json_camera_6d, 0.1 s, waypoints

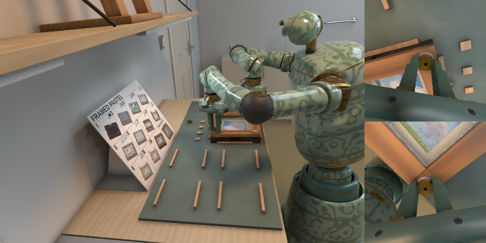R 325 -54 1210, 8 92 38, -77 -18 61, 24. L 135 25 1068, 11 91 40, -77 -17 62, 22. Base. Camera 531, -10 -91 -40
{"right": {"position": [0.325, -0.054, 1.210], "rotation": [-0.633, 0.339, -0.696, -0.770, -0.184, 0.610], "gripper": 0.024}, "left": {"position": [0.135, 0.025, 1.068], "rotation": [-0.631, 0.375, -0.679, -0.767, -0.172, 0.618], "gripper": 0.022}, "base": [0.000, 0.000, 0.000]}

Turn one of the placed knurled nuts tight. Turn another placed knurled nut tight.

{"right": {"position": [0.328, -0.055, 1.211], "rotation": [-0.982, 0.147, -0.121, -0.167, -0.364, 0.916], "gripper": 0.015}, "left": {"position": [0.133, 0.028, 1.067], "rotation": [-0.983, 0.160, -0.086, -0.142, -0.377, 0.915], "gripper": 0.013}, "base": [0.000, 0.000, -0.001]}
